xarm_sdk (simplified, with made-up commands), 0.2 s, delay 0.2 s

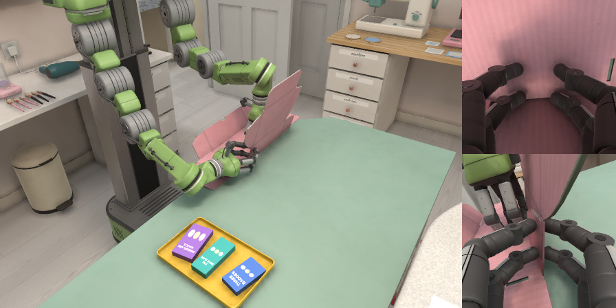R 637 -83 847, 12 98 -14, 96 -16 -24, 4, tips 18 -10 143, 18 11 143, -18 11 144, -18 -7 143. L 598 35 818, 0 -1 -100, 11 99 -1, 32, tips 19 23 146, 18 -25 147, -18 -23 147, -18 22 146. Base. Camera 1199 -888 1517, -51 64 -57, 79 61 -3
right.set_servo_cartesian([636.7, -83.0, 847.0, -120.4, -73.9, 22.2])
right.set_gripper_position(28)
right.move_thumb(18.4, -9.5, 143.0)
right.move_index(18.4, 10.6, 143.4)
right.move_middle(-18.4, 10.6, 143.7)
right.move_ring(-18.4, -7.5, 143.1)
left.set_servo_cartesian([597.7, 35.4, 818.1, -179.6, 0.1, 173.9])
left.set_gripper_position(219)
left.move_thumb(18.9, 23.0, 146.3)
left.move_index(18.4, -25.4, 147.1)
left.move_middle(-18.4, -23.4, 147.0)
left.move_ring(-18.4, 22.5, 146.1)
base.move(0.0, 0.0, 0.0)

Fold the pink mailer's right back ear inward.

right.set_servo_cartesian([637.6, -84.0, 846.9, -120.3, -74.0, 22.1])
right.set_gripper_position(0)
right.move_thumb(18.4, -6.6, 142.7)
right.move_index(18.4, 3.8, 141.4)
right.move_middle(-18.4, 3.1, 141.1)
right.move_ring(-18.4, -1.5, 140.8)
left.set_servo_cartesian([596.7, 35.4, 813.2, -180.1, -0.1, 173.7])
left.set_gripper_position(234)
left.move_index(18.4, -28.4, 148.1)
left.move_middle(-18.4, -24.3, 147.0)
left.move_ring(-18.4, 21.8, 146.2)
